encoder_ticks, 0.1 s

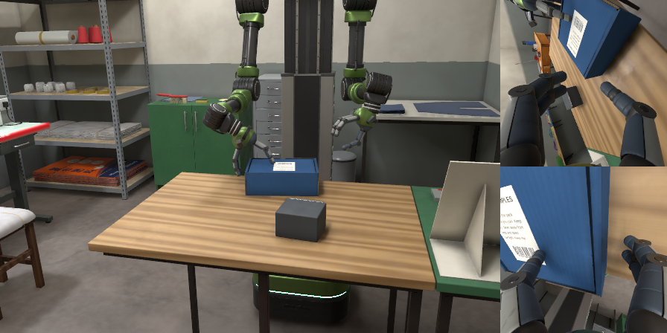R joints 6 9 78 58 -100 81, 498 -127 875, -5 33 -94, 13 -93 -33, 116, tips 0 -67 146, 12 66 146, -12 66 147. L joints 14 -9 116 14 -101 -68, 464 180 978, 44 -69 -58, -31 49 -82, 50, tips 0 34 146, 12 -33 147, -12 -33 147. Torso joints 739. Base. Camera 1974 222 1344, -93 -23 -30, -23 97 -2
2116,2154,2935,2710,906,2965,116,0,-67,146,12,66,146,-12,66,147,2213,1941,3365,2211,900,1269,50,0,34,146,12,-33,147,-12,-33,147,739,0,0,2048

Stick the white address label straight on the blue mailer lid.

2123,2166,2899,2722,911,2946,116,0,-67,145,12,66,146,-12,66,147,2213,1941,3364,2211,900,1269,50,0,34,146,12,-33,147,-12,-32,147,739,0,0,2048
